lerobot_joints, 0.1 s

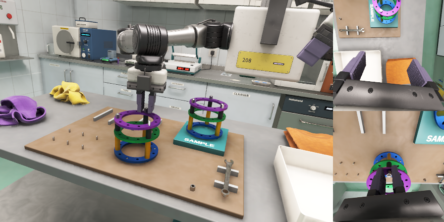R joints 77 50 -77 93 -98 94 -150, 560 -309 129, 0 -1 -100, -21 98 0, 17. L joints 76 31 -52 115 -80 97 -18, 435 64 295, -7 -45 -89, -98 19 -1, 94. Torso joints 338. Camera 1055 -87 317, -89 -29 -34, -34 94 8
{"right_j1.pos": 77.1, "right_j2.pos": 50.1, "right_j3.pos": -76.6, "right_j4.pos": 93.3, "right_j5.pos": -98.1, "right_j6.pos": 94.3, "right_j7.pos": -150.0, "right_grip.pos": 18, "left_j1.pos": 75.7, "left_j2.pos": 30.8, "left_j3.pos": -51.8, "left_j4.pos": 114.6, "left_j5.pos": -80.4, "left_j6.pos": 97.3, "left_j7.pos": -17.9, "left_grip.pos": 100, "t1.pos": 338.4}

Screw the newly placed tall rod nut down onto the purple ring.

{"right_j1.pos": 77.1, "right_j2.pos": 50.1, "right_j3.pos": -76.6, "right_j4.pos": 93.3, "right_j5.pos": -98.1, "right_j6.pos": 94.3, "right_j7.pos": -151.0, "right_grip.pos": 18, "left_j1.pos": 75.8, "left_j2.pos": 30.8, "left_j3.pos": -51.8, "left_j4.pos": 114.6, "left_j5.pos": -80.4, "left_j6.pos": 97.3, "left_j7.pos": -17.9, "left_grip.pos": 100, "t1.pos": 338.4}
